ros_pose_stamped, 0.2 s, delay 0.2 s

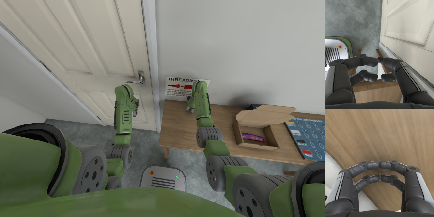R 600 -152 12, 0 0 -100, -91 41 0, 0, tips 18 -8 130, 18 6 130, -18 9 131, -18 -9 131. L 501 269 76, 20 4 -98, 98 5 20, 0, tips 0 0 146, 18 -11 108, -18 -11 109, -18 12 109. Base. Camera 104 10 748, 54 7 -84, 13 -99 0
right_pose: {position: {x: 0.6003, y: -0.1517, z: 0.0117}, orientation: {x: -0.544, y: 0.839, z: -0.002, w: 0.001}}
right_gripper: {position: 0.0000}
right_thumb: {thumb_x: 0.0184, thumb_y: -0.0078, thumb_z: 0.1298}
right_index: {index_x: 0.0184, index_y: 0.0059, index_z: 0.1295}
right_middle: {middle_x: -0.0184, middle_y: 0.0091, middle_z: 0.1311}
right_ring: {ring_x: -0.0184, ring_y: -0.0087, ring_z: 0.1311}
left_pose: {position: {x: 0.5014, y: 0.2692, z: 0.0757}, orientation: {x: 0.685, y: 0.721, z: 0.085, w: 0.058}}
left_gripper: {position: 0.0000}
left_thumb: {thumb_x: 0.0002, thumb_y: 0.0001, thumb_z: 0.1464}
left_index: {index_x: 0.0184, index_y: -0.0110, index_z: 0.1082}
left_middle: {middle_x: -0.0184, middle_y: -0.0115, middle_z: 0.1086}
left_ring: {ring_x: -0.0184, ring_y: 0.0115, ring_z: 0.1087}
base: {forward: 0.0000, left: 0.0000, turn_left: 0.000}

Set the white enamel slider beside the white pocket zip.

right_pose: {position: {x: 0.5801, y: -0.1145, z: 0.0234}, orientation: {x: -0.707, y: 0.707, z: -0.002, w: 0.002}}
right_thumb: {thumb_x: 0.0184, thumb_y: -0.0071, thumb_z: 0.1293}
right_index: {index_x: 0.0184, index_y: 0.0048, index_z: 0.1289}
right_middle: {middle_x: -0.0184, middle_y: 0.0051, middle_z: 0.1291}
right_ring: {ring_x: -0.0184, ring_y: -0.0047, ring_z: 0.1291}
left_pose: {position: {x: 0.5012, y: 0.2692, z: 0.0758}, orientation: {x: 0.685, y: 0.721, z: 0.086, w: 0.058}}
left_index: {index_x: 0.0184, index_y: -0.0109, index_z: 0.1081}
left_middle: {middle_x: -0.0184, middle_y: -0.0115, middle_z: 0.1089}
left_ring: {ring_x: -0.0184, ring_y: 0.0115, ring_z: 0.1089}
base: {forward: 0.0001, left: 0.0001, turn_left: 0.000}
